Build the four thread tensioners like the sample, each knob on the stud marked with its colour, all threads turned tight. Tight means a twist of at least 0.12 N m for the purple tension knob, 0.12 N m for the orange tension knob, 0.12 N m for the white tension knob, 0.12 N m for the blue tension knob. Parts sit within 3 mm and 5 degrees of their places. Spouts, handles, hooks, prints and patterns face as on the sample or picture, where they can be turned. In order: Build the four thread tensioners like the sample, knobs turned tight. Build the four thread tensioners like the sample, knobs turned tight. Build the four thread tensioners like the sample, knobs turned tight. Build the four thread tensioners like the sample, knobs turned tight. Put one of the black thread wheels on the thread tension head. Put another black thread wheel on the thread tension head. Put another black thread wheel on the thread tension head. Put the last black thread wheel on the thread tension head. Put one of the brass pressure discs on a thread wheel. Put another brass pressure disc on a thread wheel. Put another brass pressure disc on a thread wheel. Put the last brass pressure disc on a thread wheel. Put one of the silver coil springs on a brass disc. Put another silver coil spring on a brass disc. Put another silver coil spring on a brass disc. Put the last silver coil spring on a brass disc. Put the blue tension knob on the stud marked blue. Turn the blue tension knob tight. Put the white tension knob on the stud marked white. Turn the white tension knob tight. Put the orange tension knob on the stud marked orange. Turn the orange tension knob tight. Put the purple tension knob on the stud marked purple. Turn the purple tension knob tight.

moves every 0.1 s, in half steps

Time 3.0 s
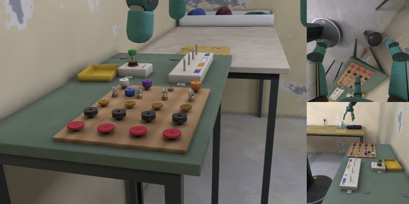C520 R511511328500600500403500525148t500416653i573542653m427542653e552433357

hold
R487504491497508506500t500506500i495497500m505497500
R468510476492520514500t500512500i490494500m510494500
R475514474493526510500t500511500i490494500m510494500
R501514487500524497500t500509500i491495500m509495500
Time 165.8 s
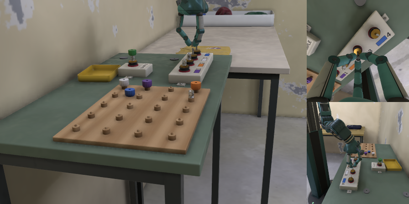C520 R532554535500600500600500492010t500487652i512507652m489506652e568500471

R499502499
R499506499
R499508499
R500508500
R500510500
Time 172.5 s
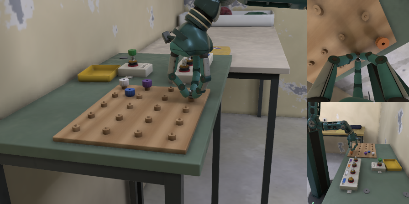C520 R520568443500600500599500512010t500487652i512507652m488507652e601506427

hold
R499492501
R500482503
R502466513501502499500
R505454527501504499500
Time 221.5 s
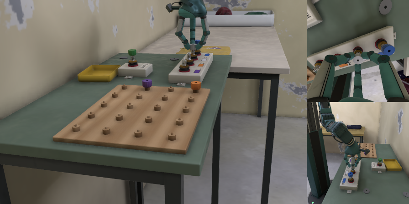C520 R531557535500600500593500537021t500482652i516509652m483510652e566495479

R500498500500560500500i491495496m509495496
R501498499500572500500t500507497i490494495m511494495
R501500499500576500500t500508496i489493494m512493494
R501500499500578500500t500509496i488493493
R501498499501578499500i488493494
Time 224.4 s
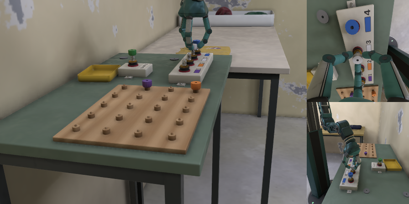C520 R532557535500600500559500419029t500476652i519511652m480512652e568504460

R500494500t500499500i502501501
R499482499500502500500t500499500
R497468494500500500500i501501500
R498464482499492499500
R496470463499484499500
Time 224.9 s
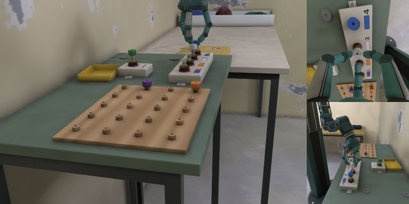C520 R531550533500600500562500421032t500475652i521512652m479512652e568505460

R495484441500478500500
R494496421500476500500
R493500401500476500500
R491500391500476500500
R491500389497474500500
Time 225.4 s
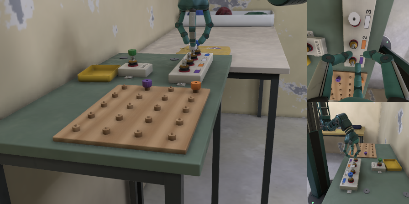C520 R529549509500600501577501437032t500475652i521512652m479512652e574509444

R491502389497474500500
R493502390499476499500
R491500391500476500500
R490500390499474501500
R491506394497474500500
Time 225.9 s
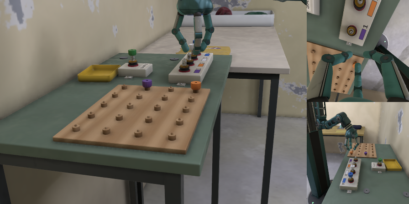C520 R527549480500600501590500457032t500475652i521512652m479512652e586509427

R493516401497474500500
R492530417499476501500
R494546435499476501500
R497552453497476500500
R497544470499480501500
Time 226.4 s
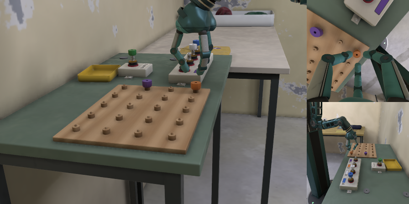C520 R525559461500600500597500478032t500475652i521512652m479512652e597507422

R498528485500484500500
R498514493
R499506499
hold
hold
hold
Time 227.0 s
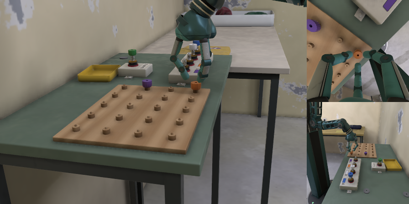C520 R525562460500600500599500483032t500475652i521512652m479512652e598507422

R501514501
R501528501
R500528500
R500518500
R500508500
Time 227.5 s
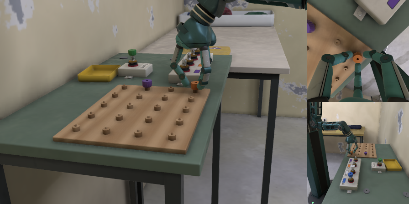C520 R525567460500600500598500483032t500475652i521512652m479512652e598507422

R500504500
hold
Rt500503500i498499500m502499500
Rt500505500i497498500m504498500
Rt500505500
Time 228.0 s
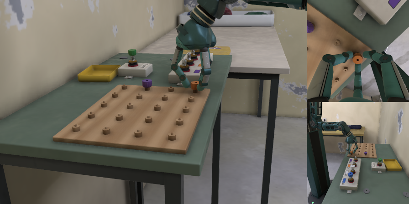C520 R525568460500600500598500483028t500478653i520511652m480511652e598507422

Rt500504500i496498500m504498500
Rt500502499i498499499m502499499
Rt500504498i496498498m505497498
hold
Rt500504499i496497499m505497498
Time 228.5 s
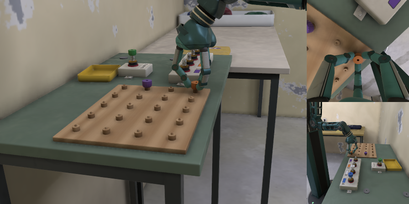C520 R525568460500600500598500483022t500481652i517510652m483510652e598507422

hold
Rm505497498
Ri495497498
R500498500t500504498
R500492500
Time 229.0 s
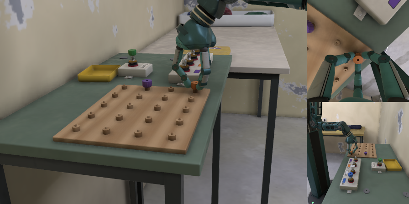C520 R525568460500600500598500483022t500481652i517510652m483510652e598507422

R501484501500498500500
R500468511500490500500m506497497
R500454527500480500500i494497497
R499448548500472500500
R500450565500468500500t500505498
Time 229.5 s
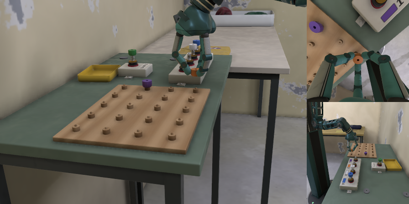C520 R525558466500600500600500495022t500481652i517510652m483510652e593508422

R501458582500468500500m506496497
R501470593499466499500
R503486600499466499500
R501496602500466500500
R501500599500466500500
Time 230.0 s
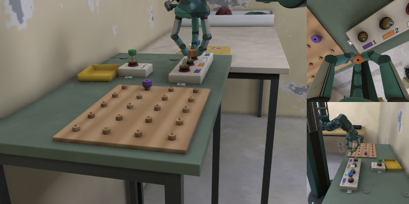C520 R526552490500600500597501526022t500481652i517510652m483510652e576509440

R501498596501466499500
R502498589501468499500
R500500579500468500500
R500500562500466500500
R501500547500466500500
